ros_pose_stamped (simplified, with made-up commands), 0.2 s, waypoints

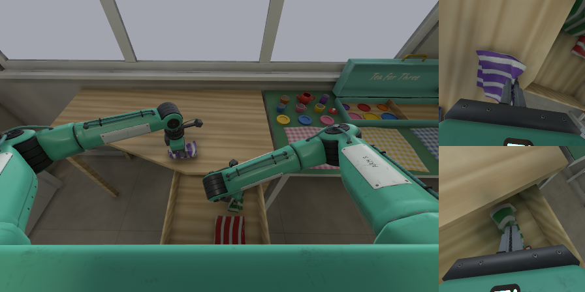R 429 -66 711, 32 -37 -87, -37 -90 24, 3. L 561 155 793, 0 -4 -100, -99 -17 1, 5. Base. Head 0 52. Camera 131 1 1395, 61 0 -79, 0 -100 0
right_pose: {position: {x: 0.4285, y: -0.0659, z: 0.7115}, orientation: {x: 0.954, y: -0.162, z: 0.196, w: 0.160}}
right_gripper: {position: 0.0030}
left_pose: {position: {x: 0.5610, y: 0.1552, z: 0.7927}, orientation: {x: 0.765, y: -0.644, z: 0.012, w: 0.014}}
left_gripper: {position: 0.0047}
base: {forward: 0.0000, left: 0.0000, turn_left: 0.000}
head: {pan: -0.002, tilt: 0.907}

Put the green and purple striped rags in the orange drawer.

right_pose: {position: {x: 0.4285, y: -0.0602, z: 0.7105}, orientation: {x: 0.953, y: -0.161, z: 0.195, w: 0.168}}
right_gripper: {position: 0.0054}
left_pose: {position: {x: 0.5611, y: 0.1553, z: 0.7927}, orientation: {x: 0.765, y: -0.643, z: 0.012, w: 0.014}}
left_gripper: {position: 0.0000}
